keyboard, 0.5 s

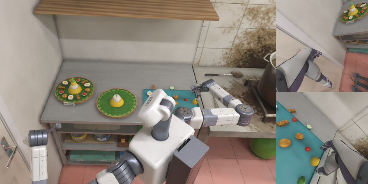R 479 1190 1251, 0 100 0, -13 0 99, 71, tips 15 4 124, 24 90 126, 7 90 126, -10 40 66, -22 39 60. L -451 1023 669, 0 100 0, 72 0 -70, 96, tips 15 12 123, 21 -106 124, 4 -106 125, -13 -107 122, -28 -104 102. Base. Camera 1268, 3 68 73, 100 -4 0

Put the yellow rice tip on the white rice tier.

R> d3 f7 e1 x2 thumb 0 2 0 index 0 -5 0 middle 0 -3 0
